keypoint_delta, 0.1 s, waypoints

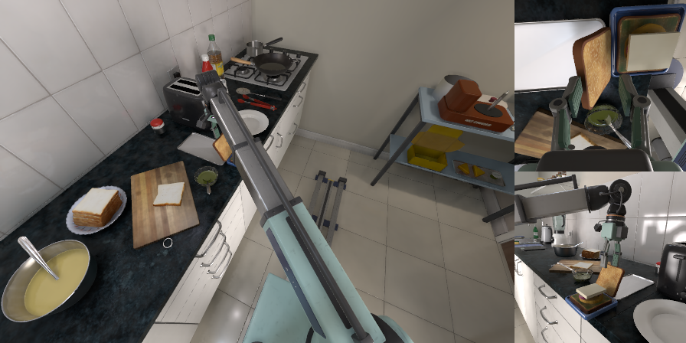R -148 552 632, 7 100 -4, 90 -8 -43, 46. Base. Camera 669, 0 78 62, 100 0 0

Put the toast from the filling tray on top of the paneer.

R518496492511501494503497498 B500500500
